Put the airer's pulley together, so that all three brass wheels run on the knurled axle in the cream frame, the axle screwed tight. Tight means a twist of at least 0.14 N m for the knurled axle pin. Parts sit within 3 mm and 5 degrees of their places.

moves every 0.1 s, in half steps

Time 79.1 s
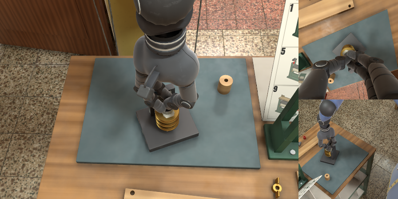C559 R506627323500600499417501556000t500495675i515506677m485506677e405500333

R501514508502598501500e496528485
R501514508502600501500e498526486
R501514508500598503500e498526486
R503514507500598503500e499528484
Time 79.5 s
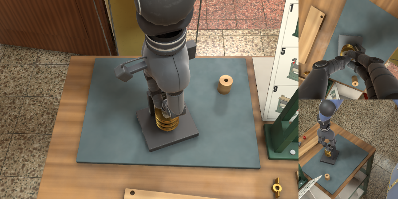C559 R506627323500600500474500597000t500495675i515505677m485506677e404503331

R503514507500600500500e498528486
R503514507500600500500e496526485
R503514507502598501500e498526486
R504514505502598501500e498528486
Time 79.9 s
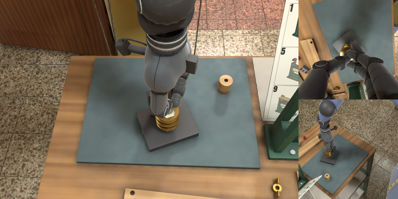C559 R507627323500600500544500590000t500495675i515505677m485506677e404506330

R502514504502600501500e495528487
R500514503500602500500e495528487
R500514503500598500500e494526488
R499514502502568501500
